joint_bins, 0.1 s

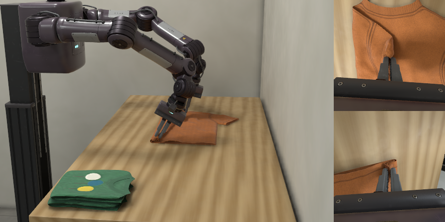R joints 92 8 -133 57 -74 45 44, 481 -145 831, -48 0 -88, -88 -1 48, 5. L joints 93 12 -126 55 -72 31 43, 554 164 845, -24 0 -97, 97 0 -24, 3. Torso joints 735. Base. Camera 720 -1784 1393, -12 95 -27, 99 12 -1

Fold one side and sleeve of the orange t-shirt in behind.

126 124 124 121 127 133 124 16 126 127 127 125 129 128 127 0 128 128 128 128
